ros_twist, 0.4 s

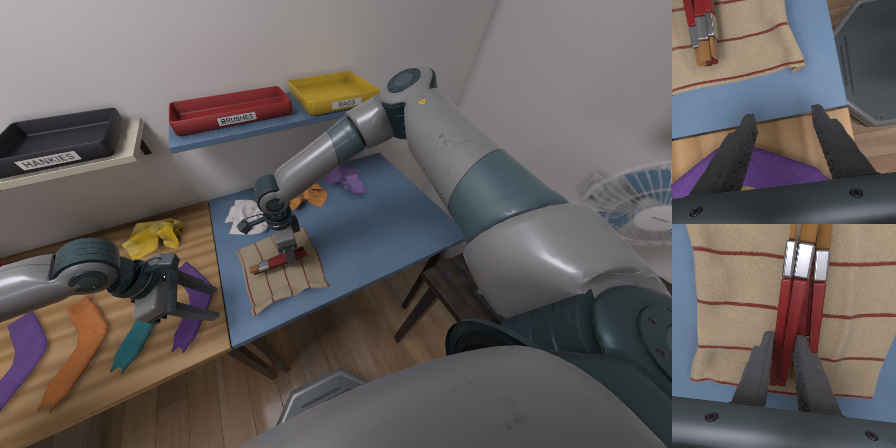R 535 -44 48, 0 -1 -100, 100 -2 0, 22. L 450 177 89, 0 -34 -94, -100 0 0, 61. Base. Head -23 49. Camera 128 -28 650, 60 -25 -76, -38 -92 0

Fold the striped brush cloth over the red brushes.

right_twist: {linear: {x: 0.048, y: -0.001, z: -0.009}, angular: {x: 0.00, y: -0.01, z: 0.15}}
right_gripper: {position: 0.017}
left_twist: {linear: {x: 0.000, y: 0.000, z: 0.000}, angular: {x: 0.00, y: 0.00, z: 0.00}}
left_gripper: {position: 0.060}
cmd_vel: {linear: {x: 0.000, y: 0.000}, angular: {z: 0.000}}
head: {pan: 0.00, tilt: 0.00}
